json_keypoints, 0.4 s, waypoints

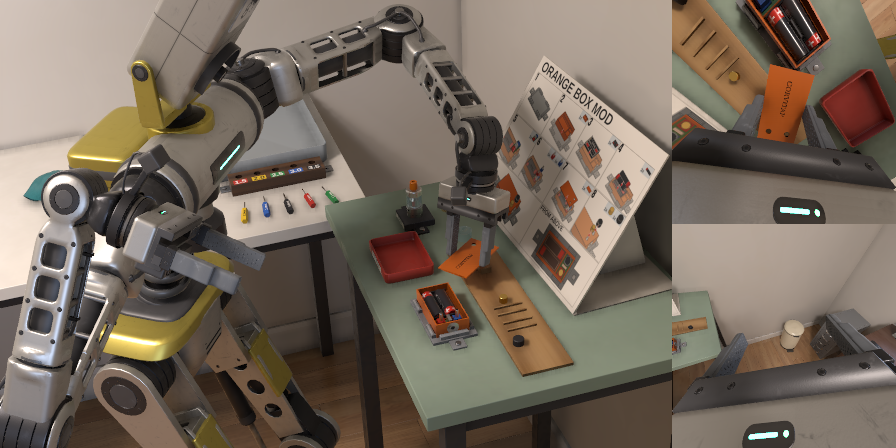R 310 -381 1251, 93 2 -37, 18 -90 39, 110. L 431 196 903, -7 -19 -98, -94 33 0, 55. Base. Camera 772 -1229 1910, -32 78 -54, 94 32 -9
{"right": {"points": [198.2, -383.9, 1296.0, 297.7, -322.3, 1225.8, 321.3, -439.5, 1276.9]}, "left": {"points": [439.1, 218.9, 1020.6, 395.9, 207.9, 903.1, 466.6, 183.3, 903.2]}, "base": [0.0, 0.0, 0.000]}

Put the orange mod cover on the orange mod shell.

{"right": {"points": [198.2, -384.0, 1295.7, 297.7, -322.5, 1225.4, 321.4, -439.6, 1276.5]}, "left": {"points": [437.9, 177.2, 1026.7, 399.8, 191.8, 909.2, 434.5, 136.5, 909.2]}, "base": [-0.1, 0.0, 0.000]}
